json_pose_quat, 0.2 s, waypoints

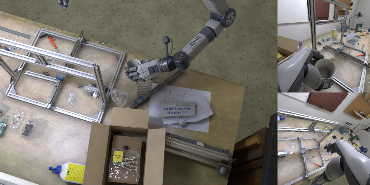R 443 9 448, 0 0 -100, 100 0 0, 96, tips 15 -12 123, 21 106 124, 4 106 125, -13 107 122, -28 104 102. L 325 234 186, 29 -62 -73, -96 -19 -22, 56, tips 15 -10 124, 21 -82 125, 4 -81 126, -12 -76 122, -27 -78 109. Camera 594 728 1321, -19 -31 -93, -88 47 3
{"right": {"position": [0.443, 0.009, 0.448], "rotation": [0.000, -0.707, -0.707, 0.000], "gripper": 0.096, "thumb": [0.015, -0.012, 0.123], "index": [0.021, 0.106, 0.124], "middle": [0.004, 0.106, 0.125], "ring": [-0.013, 0.107, 0.122], "little": [-0.028, 0.104, 0.102]}, "left": {"position": [0.325, 0.234, 0.186], "rotation": [0.145, 0.693, -0.620, 0.338], "gripper": 0.056, "thumb": [0.015, -0.010, 0.124], "index": [0.021, -0.082, 0.125], "middle": [0.004, -0.081, 0.126], "ring": [-0.012, -0.076, 0.122], "little": [-0.027, -0.078, 0.109]}}

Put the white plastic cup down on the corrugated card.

{"left": {"position": [0.306, 0.201, 0.140], "rotation": [0.232, 0.680, -0.619, 0.316], "gripper": 0.041, "thumb": [0.015, -0.018, 0.124], "index": [0.021, -0.077, 0.125], "middle": [0.004, -0.079, 0.125], "ring": [-0.012, -0.077, 0.122], "little": [-0.027, -0.079, 0.109]}}
